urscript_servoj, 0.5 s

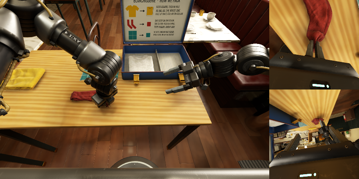R joints 96 58 -107 119 -23 20 73, 476 -149 167, 6 85 -53, -100 7 0, 100. L joints 110 5 -126 124 -66 -5 71, 438 152 48, 18 21 -96, 75 -66 0, 8. Torso joints 650. Base. Head 0 52. Camera 125 0 558, 61 0 -79, 0 -100 0
servoj([1.6825, 1.0078, -1.8699, 2.0775, -0.4097, 0.3458, 1.2800]) # right
rq_move(23) # right
servoj([1.9272, 0.0814, -2.2046, 2.1571, -1.1518, -0.0956, 1.2453]) # left
rq_move(235) # left
set_torso([0.650])
set_base([0.000, 0.000, 0.0000])
set_head([0.0012, 0.9090])

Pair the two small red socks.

servoj([1.9318, 0.3649, -2.1601, 2.0479, -1.0152, 0.1125, 0.9534]) # left
rq_move(247) # left
set_base([0.000, 0.000, 0.0001])
